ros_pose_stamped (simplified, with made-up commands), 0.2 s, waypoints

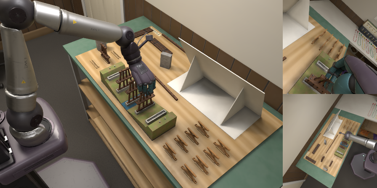R 506 -105 163, 2 6 -100, 9 -99 -6, 3, tips 15 39 124, 21 58 124, 4 57 122, -10 40 66, -21 39 60. Base. Camera 115 -631 861, 38 55 -74, 82 -58 0
pose: {position: {x: 0.5060, y: -0.1053, z: 0.1633}, orientation: {x: -0.999, y: -0.044, z: -0.012, w: 0.030}}
gripper: {position: 0.0032}
thumb: {thumb_x: 0.0147, thumb_y: 0.0395, thumb_z: 0.1242}
index: {index_x: 0.0211, index_y: 0.0584, index_z: 0.1238}
middle: {middle_x: 0.0038, middle_y: 0.0569, middle_z: 0.1220}
ring: {ring_x: -0.0097, ring_y: 0.0398, ring_z: 0.0663}
little: {little_x: -0.0214, little_y: 0.0387, little_z: 0.0597}
base: {forward: 0.0000, left: 0.0000, turn_left: 0.000}

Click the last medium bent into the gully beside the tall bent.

pose: {position: {x: 0.5050, y: -0.1057, z: 0.1581}, orientation: {x: -0.999, y: -0.044, z: -0.012, w: 0.030}}
gripper: {position: 0.0000}
thumb: {thumb_x: 0.0156, thumb_y: 0.0529, thumb_z: 0.1193}
index: {index_x: 0.0208, index_y: 0.0528, index_z: 0.1218}
middle: {middle_x: 0.0043, middle_y: 0.0513, middle_z: 0.1195}
ring: {ring_x: -0.0098, ring_y: 0.0399, ring_z: 0.0664}
little: {little_x: -0.0214, little_y: 0.0389, little_z: 0.0598}
